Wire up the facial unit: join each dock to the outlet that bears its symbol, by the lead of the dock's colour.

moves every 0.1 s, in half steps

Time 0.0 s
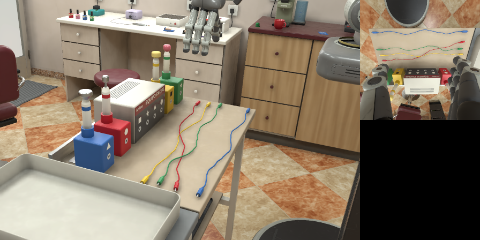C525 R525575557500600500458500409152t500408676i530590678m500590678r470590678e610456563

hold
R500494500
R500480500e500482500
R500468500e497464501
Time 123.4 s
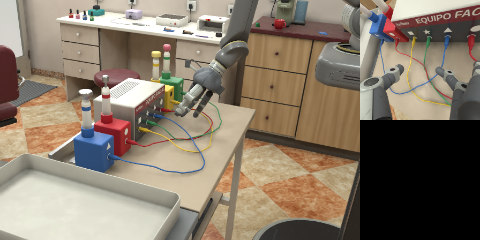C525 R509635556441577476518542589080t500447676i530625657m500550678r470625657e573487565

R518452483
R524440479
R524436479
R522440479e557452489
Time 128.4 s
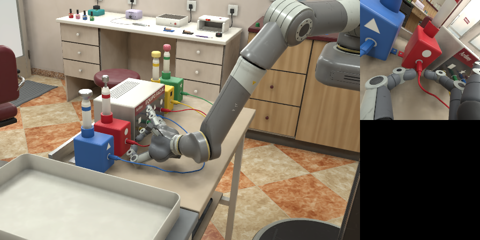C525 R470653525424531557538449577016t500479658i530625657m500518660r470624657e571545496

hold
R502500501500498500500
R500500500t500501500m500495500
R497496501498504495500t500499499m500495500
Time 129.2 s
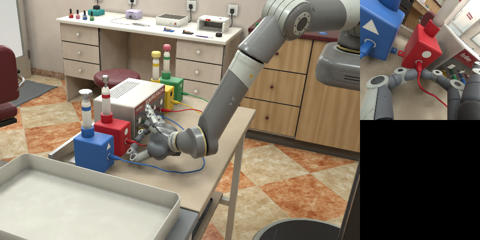C525 R470652525427536558537449578006t500482658i530623658m500512660r470625656e569542498

R484498507t500511494i500494505m500484490r500492507
R486498507i500492506m500483490r500496503
R486498507t500511495i500492506m500482490
Rt500512494m500481489r500500499
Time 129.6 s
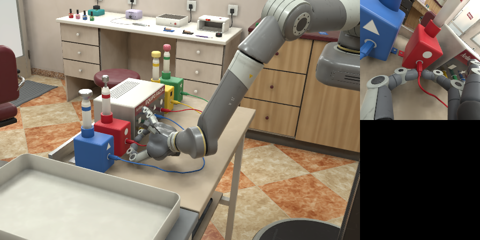C525 R470652525427537558536449578006t500483657i530615665m500513659r470613666e569543498

Ri500494504r500502499
Ri500495503m500480488
hold
Rt500510495m500483491r500501500
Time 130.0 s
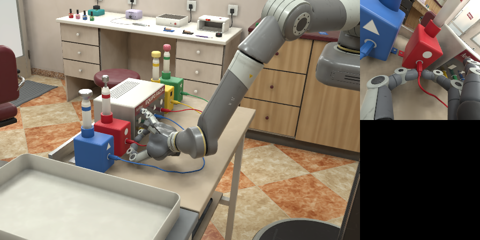C525 R470652525427537558536449578006t500483657i530609669m500513659r470614666e569542499

R491498505t500503498i500501500m500494497r500499501
R497500501t500499500i500502499m500501500r500498502
R502500501t500498500i500502499m500502500
R507498499t500496500m500504500
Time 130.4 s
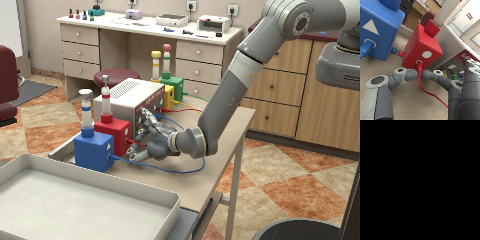C525 R470652525427536558537449578007t500482657i530610669m500513659r470612667e569542498

R509486493497502497500t500495500m500505500
R512472487493504495500t500497500i500504497m500505500r500505496
R529452482491504496500i500509493r500506495
R550438477486504498500t500497501i500511491m500504501r500505496
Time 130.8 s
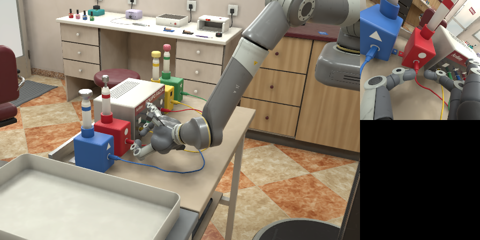C525 R475645522429541558537452580017t500478657i530615664m500519659r470612667e571533498

R563424474481504499500t500489502i500510492m500512501r500512490
R567420480478506500500t500483505m500519507
R563422483480506502500t500480512i500504497m500521516r500511491
R557428487481504503500t500476517m500517515r500509492
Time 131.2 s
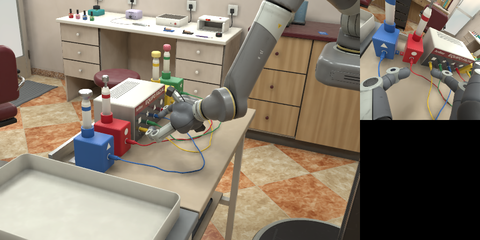C525 R489628517430549552540466585054t500462665i530624657m500540671r470621661e580510498

R549438490484502502500i500501499m500515511r500505496
R540450492487502501500
R520472498m500505502r500501499
R505492498498502499500
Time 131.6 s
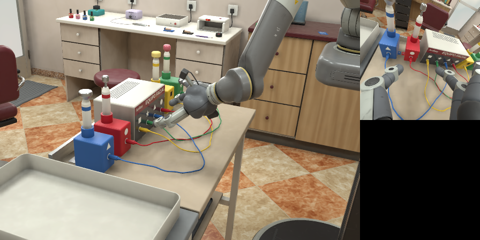C525 R496619515430553548540473587081t500445677i530624657m500550678r470624657e587496502

hold
hold
hold
hold
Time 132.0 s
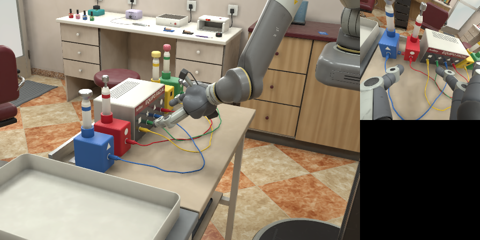C525 R496619515431553549541473587080t500447676i530624657m500551678r470624657e587496502

hold
hold
hold
hold
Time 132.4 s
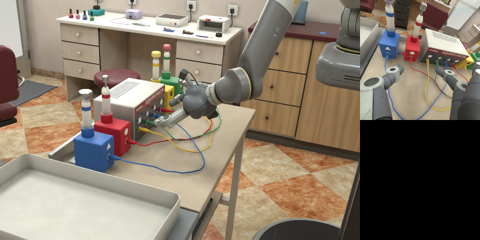C525 R496619515431553549541473587080t500447676i530624657m500551678r470624657e587496502

hold
hold
hold
hold
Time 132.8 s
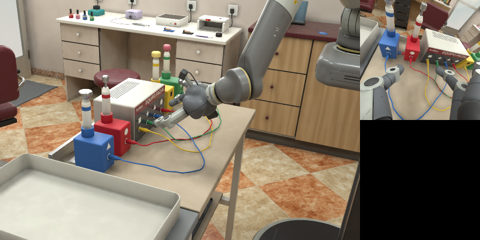C525 R496619515431553549541473587080t500447676i530624657m500551678r470624657e587496502

done
